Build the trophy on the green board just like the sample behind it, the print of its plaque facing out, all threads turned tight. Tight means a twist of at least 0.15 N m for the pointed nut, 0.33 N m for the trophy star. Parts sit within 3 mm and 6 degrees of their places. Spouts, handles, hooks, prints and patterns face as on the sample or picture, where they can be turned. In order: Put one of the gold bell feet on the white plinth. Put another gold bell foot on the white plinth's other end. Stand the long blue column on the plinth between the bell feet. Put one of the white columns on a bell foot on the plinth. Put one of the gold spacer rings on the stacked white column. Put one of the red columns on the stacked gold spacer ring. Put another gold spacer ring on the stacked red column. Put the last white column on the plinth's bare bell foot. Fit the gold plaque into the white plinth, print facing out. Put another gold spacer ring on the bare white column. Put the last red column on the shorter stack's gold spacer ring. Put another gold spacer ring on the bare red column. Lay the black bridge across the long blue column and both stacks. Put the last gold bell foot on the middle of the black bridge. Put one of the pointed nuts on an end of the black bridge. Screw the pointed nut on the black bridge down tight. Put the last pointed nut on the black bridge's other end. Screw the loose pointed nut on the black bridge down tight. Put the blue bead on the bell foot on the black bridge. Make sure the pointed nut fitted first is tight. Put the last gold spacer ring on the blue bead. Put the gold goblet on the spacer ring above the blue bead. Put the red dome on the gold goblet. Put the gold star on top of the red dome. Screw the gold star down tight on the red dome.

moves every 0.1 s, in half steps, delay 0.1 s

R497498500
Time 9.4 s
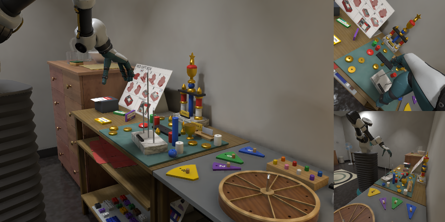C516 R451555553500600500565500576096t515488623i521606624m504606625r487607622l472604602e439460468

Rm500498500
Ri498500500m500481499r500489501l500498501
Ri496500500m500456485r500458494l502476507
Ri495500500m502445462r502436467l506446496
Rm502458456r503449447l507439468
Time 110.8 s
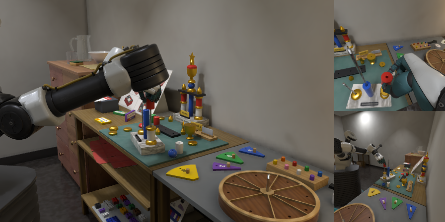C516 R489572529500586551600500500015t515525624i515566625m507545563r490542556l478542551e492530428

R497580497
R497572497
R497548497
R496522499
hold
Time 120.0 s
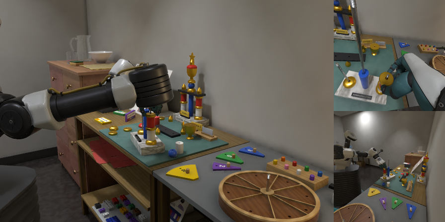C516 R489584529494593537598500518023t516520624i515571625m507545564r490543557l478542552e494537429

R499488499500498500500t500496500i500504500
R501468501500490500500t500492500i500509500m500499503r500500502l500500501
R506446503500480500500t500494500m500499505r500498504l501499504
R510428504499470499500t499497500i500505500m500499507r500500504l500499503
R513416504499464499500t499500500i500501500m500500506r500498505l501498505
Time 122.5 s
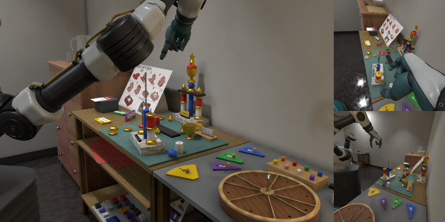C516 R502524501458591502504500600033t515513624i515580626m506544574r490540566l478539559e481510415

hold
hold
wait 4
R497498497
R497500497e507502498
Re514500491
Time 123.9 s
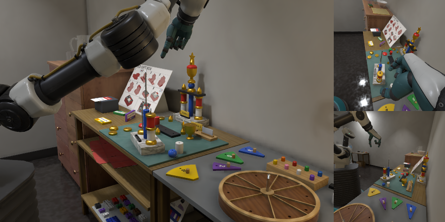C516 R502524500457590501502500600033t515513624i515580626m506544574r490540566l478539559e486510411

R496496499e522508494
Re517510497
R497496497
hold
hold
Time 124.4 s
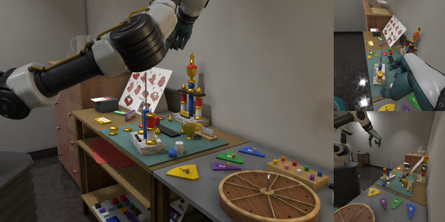C516 R502524500457590501502500600033t515513624i515580626m506544574r490540566l478539559e489511410

hold
hold
B501501499
B505502498
B510503496
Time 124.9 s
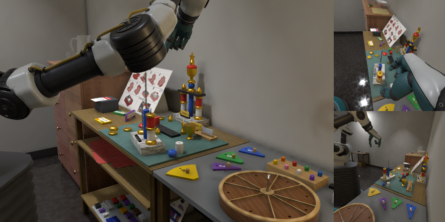C516 R502524500457590501502500600033t515513624i515580626m506544574r490540566l478539559e489511411

B515505494
B520507492
B525509490
B529511487
B533512486
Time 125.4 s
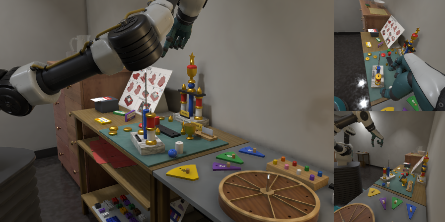C516 R502524508457590503506500600033t515513624i515580626m506544574r490540566l478539559e486511418

B536513484
B540514483
B544516482
B547517481
B549517479
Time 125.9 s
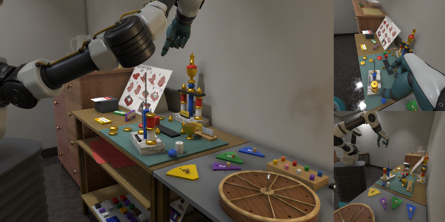C516 R503524521458590505512500599033t515513624i515580626m506544574r490540566l478539559e481511433

B552518478
B553519477
B554519477
B555519477
B555519477
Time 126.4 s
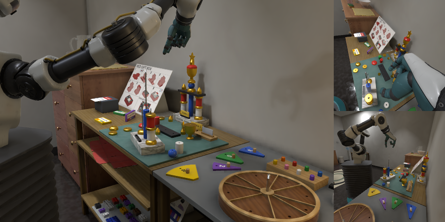C516 R505524539458590509520500598033t515513624i515580626m506544574r490540566l478539559e476511453

B555520476
B554519477
B553519478
B552518478
B550517479
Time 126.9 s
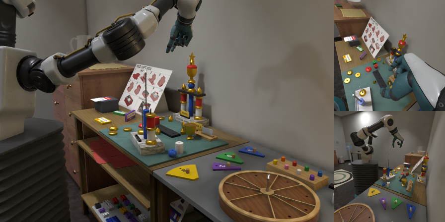C516 R509524557459590512528500596033t515513624i515580626m506544574r490540566l478539559e472511473

B548516480
B544516481
B541515482
B537513484
B533512486
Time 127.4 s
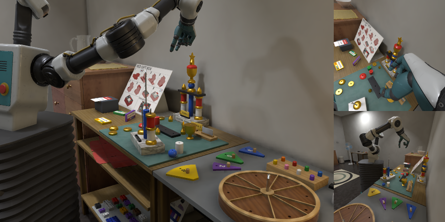C516 R513524570460590515535500594033t515513624i515580626m506544574r490540566l478539559e471511489

B530511488
B525509489
B520507491
B516506493
B511504496
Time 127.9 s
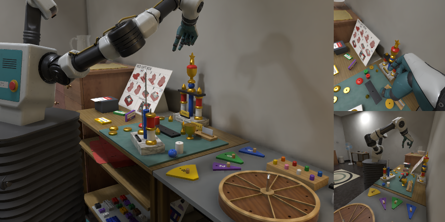C516 R516524578461590516538500592033t515513624i515580626m506544574r490540566l478539559e470511498

B505502498
hold
hold
hold
hold
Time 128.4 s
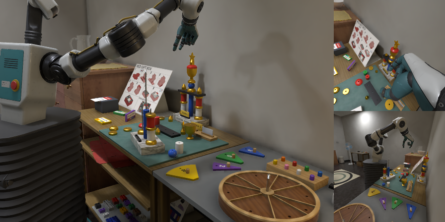C516 R516524578461590517539500592033t515513624i515580626m506544574r490540566l478539559e470511499

hold
hold
hold
hold
R500510494500490497500t500501500i500499500
R504524487498478496500
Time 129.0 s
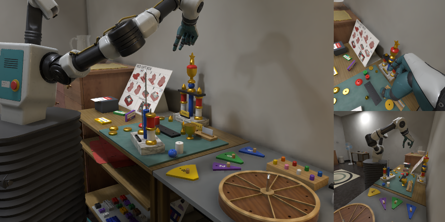C516 R516524578461591516538500592033t515513624i515580626m506544574r490540566l478539559e471511500

R508538483498468493500
R509544478498464493500
R508548477498460493500
R506550476498460493500
R505552474498460493500
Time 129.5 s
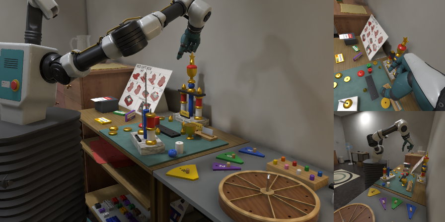C516 R519535573463593504511500599032t515514624i515579626m506544574r490540566l478539559e473511504

R503554473500460494500
R503558470501460496500
R502558469500462497500
R500560467500462500500
R497560468500460500500
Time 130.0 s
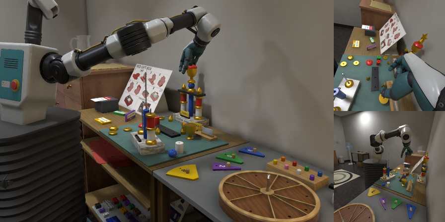C516 R521549566466594492478500597032t515514624i515579626m506544574r490540566l478539559e476512510

R496560466500460500500
R495562465499460501500
R493564463499460501500
R490564464497460503500
R489564462497460503500
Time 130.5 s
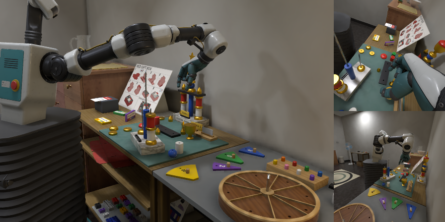C516 R521566558469593481447499584032t515514624i515579626m506544574r490540566l478539559e480514518

R489564459497460503500
R489564459494460503500
R489564457494460503500
R487564455494462503500
R487566452493462504500
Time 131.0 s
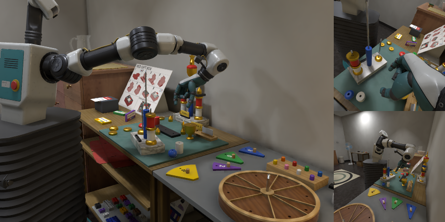C516 R520582548475591468422500562032t515514624i515579626m506544574r490540566l478539559e483518524

R487566450493460504500
R488566448492460503500
R487568447492460503500
R485570445493462502500
R486564451493466502500
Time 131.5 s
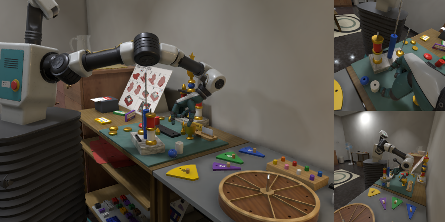C516 R518600535484588455406500533032t515514624i515579626m506544574r490540566l478539559e485524525

R487552461494474500500
R489530476496484499500
R493508490
hold
R494494497500500500500
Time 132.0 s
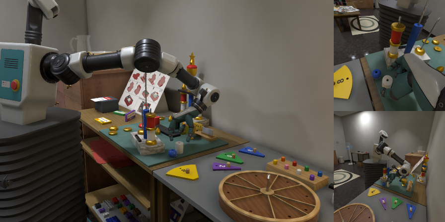C516 R517609528491587451402500517032t515514624i515579626m506544574r490540566l478539559e485527524

hold
hold
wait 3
R494492497
hold
R493494496
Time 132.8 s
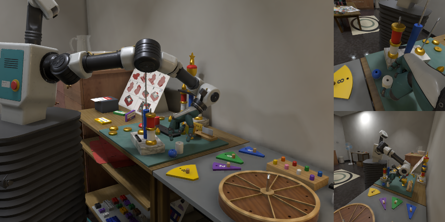C516 R517609528491587451402500517032t515514624i515579626m506544574r490540566l478539559e485527524

hold
hold
hold
R496508499t500505500i500495500
R497522500
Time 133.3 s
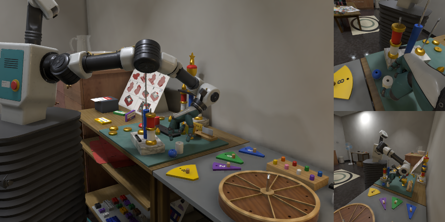C516 R517609528491587451402500518032t515514624i515579626m506544574r490540566l478539559e485527524

R497528500i500494500
R497522500t500504500i500494500
R496512499t500504500i500494500
Ri500494500
Rt500504500i500494500
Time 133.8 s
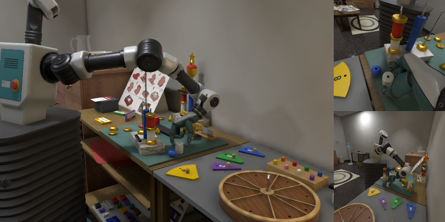C516 R518615529491586450402500518021t515521624i515571626m506544574r490540566l478539559e487528532

Rt500504500i500494500
Rt500504500i500494500
Rt500502500i500495499
Rt500508498i501491497m500500498r500500498l501500499
R493480502t501514496i502486495m500500497r500500497l501500497
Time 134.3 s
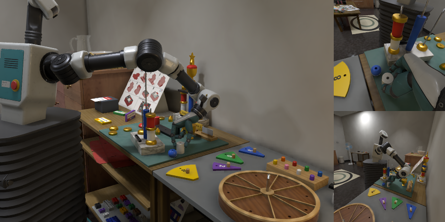C516 R518615529491587451402500517016t515523625i515565626m506544574r490540566l478539559e487528532

R489454509500498500500t501517496i502485495m500500497
R480428525500496500500t501517496i502485496m500500497r500500497
R470418543500494500500t501517496i502485495m500500497r500500497l501500498
R460416558500492500500t502518496i503484495m500500497l501501498
R453420565500490500500i503483495m500500497r500500497l500501498
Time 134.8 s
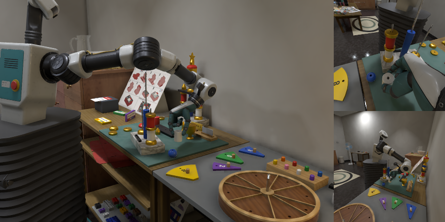C516 R513601537493587451401500514015t515524624i515564625m506544569r490540561l479540555e484524521

R446422564500490500500m500500497l500500498
R441422560500490500500m500500497r500501497l500500498
R437422553500490500500
R434422548500490500500m500500497r500501498l500501498
R431420542500488503500
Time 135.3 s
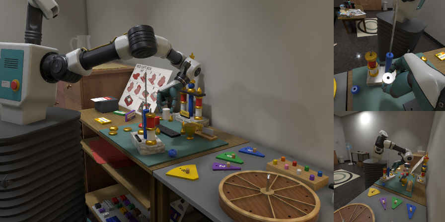C516 R500583551499587450400501504014t515525624i516565626m506544565r490541558l479540552e480512521

R426420538500488503500
R423424532501488501500m500501499r499501499l500501499
R422436525500490500500
R427456519500492500500
R437484515500492503500
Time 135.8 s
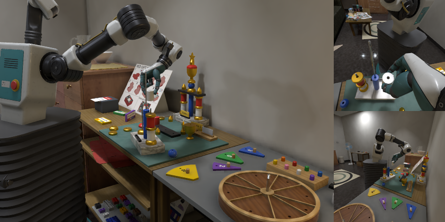C516 R482567559504586450400501494015t515525624i516565626m506545563r490542556l478542551e472495524

R455500510500494503500
hold
hold
hold
hold
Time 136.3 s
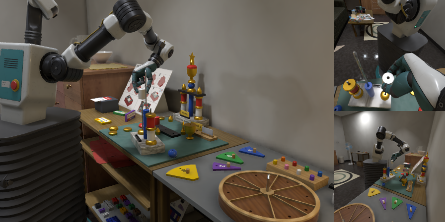C516 R477567560504586450400499491015t515525624i516565626m506545563r490542556l478542551e470492527

R496496499
hold
R496502499501500499500
R496510499504500498500
R496520499504500498500
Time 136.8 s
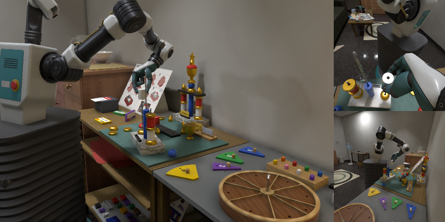C516 R477568560504587451400500491015t515525624i516565626m506545563r490542556l478542551e470493525

R496524499
R497540500501500499500
R497560500
R497578500
R497586500
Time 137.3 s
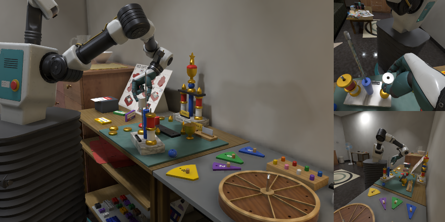C516 R477581560505587452400501491015t515525624i516565626m506545563r490542556l478542551e475499526

R497586500
R497584500
R497572500
R499552499
R499528499
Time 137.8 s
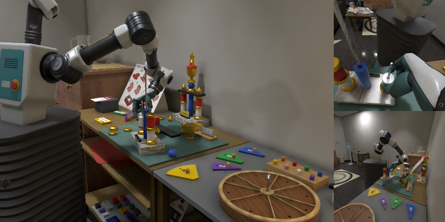C516 R477600560505587451400500491015t515525624i516565626m506545563r490542556l478542551e479504537

R497510500
R497500500
hold
hold
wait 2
R500498500
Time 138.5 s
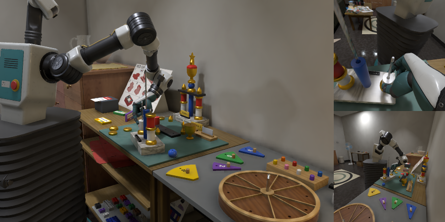C516 R477602560505587452400501491015t515525624i516565626m506545563r490542556l478542551e479504538

hold
hold
hold
Rt501513497i501487496r500501500
R497498500t500504499i500496499
R497496500t500499500i500501500r500499500
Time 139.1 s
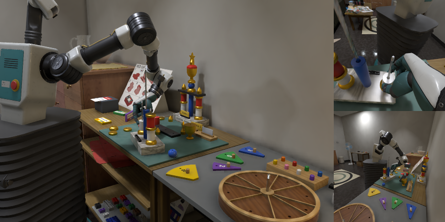C516 R477602560505587452400501491015t515525624i515565626m506545563r490542556l478542551e479504539

R499492501500502500500t500497500i501503500r500499500
R507484510503512500500t500495500i501505500
R518478519506522500500t500483500i501518499m500499505r500500503l500498504
R525474526508532500500t500474500i500533498m500499506r500499504l500499503
R528470529508538500500t500479500i500530498m500500506r500499508l501498506
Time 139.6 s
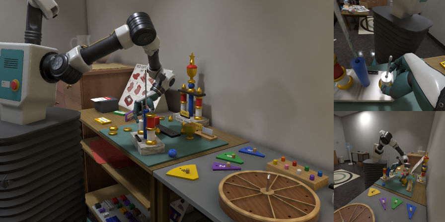C516 R479600563500589454400501501033t515513625i516578626m506544565r490541558l478541553e479504536

R528468532510542498500i499513499m500500506l501500503
R528468532508540497500t500497500i500499501m500500505l500500503
R527468530508540497500m500499504r500500502l500500502
R528468532508540497500i500497501
R528468532508540497500m500500501r500500501
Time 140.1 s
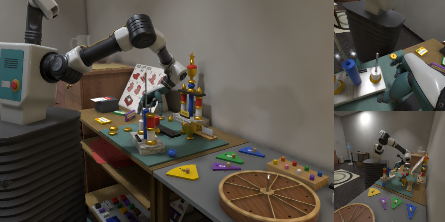C516 R486593571487592463406501535058t515497625i516597626m506543573r490540565l478540558e479507529

R527468530508540497500l501500501
R527468530508540494500
R528468532508540494500
R529468533505540494500l500499501
R528468534505540494500
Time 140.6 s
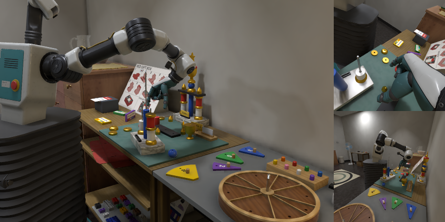C516 R494586580480595475423501564058t515497625i515596626m506544574r490540566l479540559e479509522

R528468537505540494500
R528466537505540494500
R530468536505540494500
R531468537504542493500
R531470537503542494500
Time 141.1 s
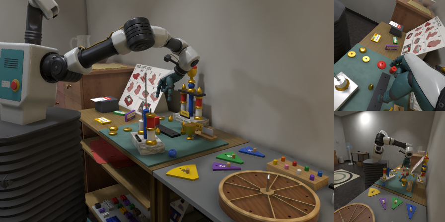C516 R501579589477596486449500586058t515497625i515596626m506544574r490540566l479539560e478508519

R531468537503540494500
R531472537503540494500
R530474536503540494500
R528476534503542494500
R525476532501542496500
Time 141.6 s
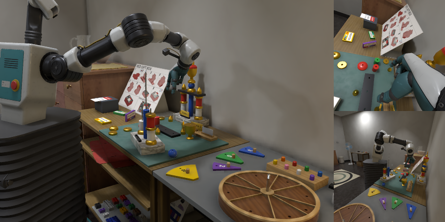C516 R510573599478598495482501598058t515497625i515596626m506544574r490540566l479539560e476504521

R524480527501540496500
R523482525500540494500
R523486522500540494500
R520490519500542494500
R518494516498542496500
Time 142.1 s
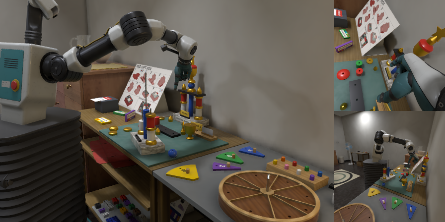C516 R517569606482598502516501599058t515497625i515596626m506544574r490540566l479539560e476505518

R516496512498542496500
R514498508498542496500
R513500507501542496500
R513502504501542496500
R513506504500542497500
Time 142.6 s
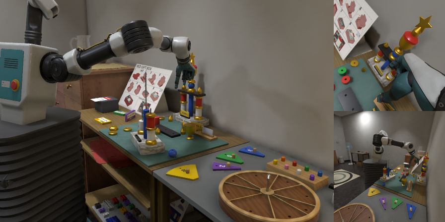C516 R521570609486599507549500587058t515497625i515596626m506544574r490540566l479539560e478515512

R511508500497542497500
R511510497497542497500
R510512493497542497500
R510514493500542497500
R510518490499542499500
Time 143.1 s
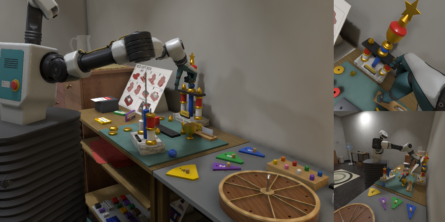C516 R525573609491599509576501565058t515497625i515596626m506544574r490540566l479539560e480520512

R510520490499540499500
R509520487499540499500
R509518487499538499500
R507512490500526500500
R501502496500512500500
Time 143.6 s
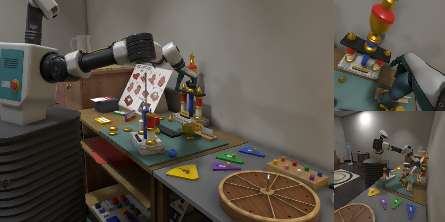C516 R528578606496599511593500536058t515497625i515596626m506544574r490540566l479539560e481519514

hold
R496496499
hold
R498502496500508500500
R504512490500522500500
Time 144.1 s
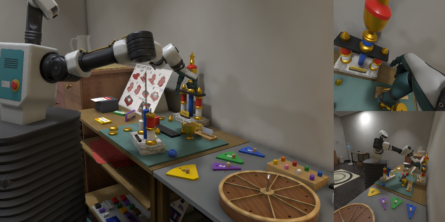C516 R528579606496599511595500532058t515497625i515596626m506544574r490540566l479539560e481519515

R509522484499534499500
R511528480499540499500
R512530478501542499500
R512532478501542499500
R513532477501542499500
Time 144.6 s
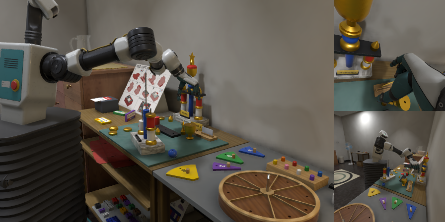C516 R532587602500599512600500500058t515497625i515596626m506544574r490540566l479539560e481516520

R513532477500542500500
R513534474500542500500
R513534474501540499500
R513536474501540499500
R513536474501540499500
